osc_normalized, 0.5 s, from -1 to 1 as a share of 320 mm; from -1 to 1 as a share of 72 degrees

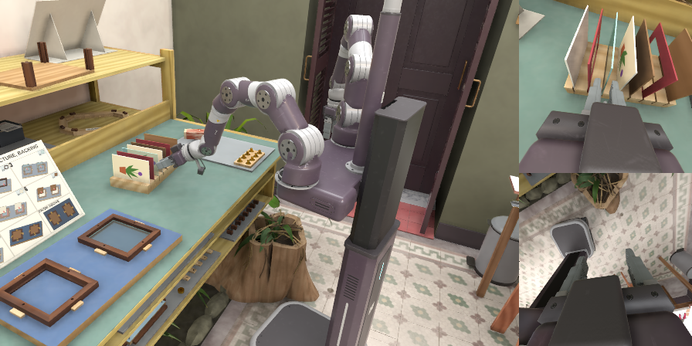R 225 -403 172, 0 -1 -100, -1 -100 1, 71. L 653 183 91, 81 30 -51, 34 -94 -1, 19. Base. Camera -408 1107 786, 49 -74 -46, -82 -57 6

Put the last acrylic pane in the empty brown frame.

[0.000, 0.000, 0.000, 0.000, 0.000, 0.000, -0.52, 0.050, 0.019, -0.016, 0.000, 0.000, 0.000, 0.60, 0.000, 0.000, 0.000]
